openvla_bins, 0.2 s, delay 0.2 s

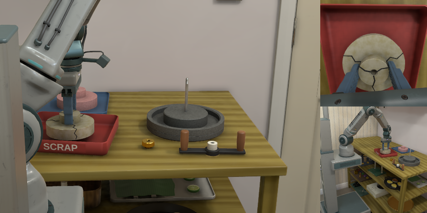R -225 22 1337, -2 95 32, 2 32 -95, 52. Base. Camera 519, 2 -95 -32

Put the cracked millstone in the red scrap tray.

128 131 129 128 128 128 96 128 128 128
